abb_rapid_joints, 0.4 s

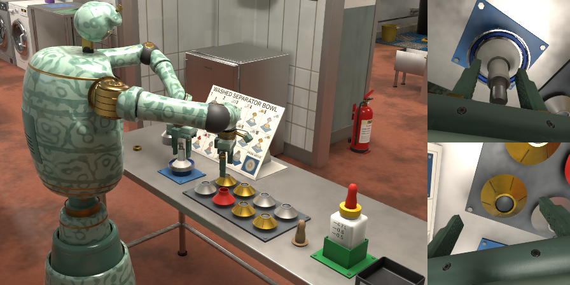R joints 89 39 -101 95 108 -88 -53, 496 -201 69, 0 1 -100, -69 -72 0, 110. L joints 103 3 -118 97 113 -72 142, 396 -27 80, 0 -1 -100, 49 -87 1, 50. Torso joints 332. Base. Camera -401 -1679 873, 46 80 -38, 87 -49 1
T_ROB_R: MoveAbsJ [88.7,39.5,-100.9,94.6,107.9,-88.1,-53.4], vmax, fine, tool0;
T_ROB_R: g_MoveTo 110.0;
T_ROB_L: MoveAbsJ [103.4,2.6,-118.0,97.3,113.3,-72.1,141.9], vmax, fine, tool0;
T_ROB_L: g_MoveTo 50.1;
Set_torso [331.9];
Set_base [0.0,0.0,0.0];

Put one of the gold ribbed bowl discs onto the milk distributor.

T_ROB_R: MoveAbsJ [86.3,39.9,-101.1,94.3,105.2,-86.1,-54.4], vmax, fine, tool0;
T_ROB_R: g_MoveTo 97.0;
T_ROB_L: MoveAbsJ [105.3,3.3,-117.0,98.0,115.7,-73.3,141.4], vmax, fine, tool0;
Set_base [0.2,0.2,0.0];
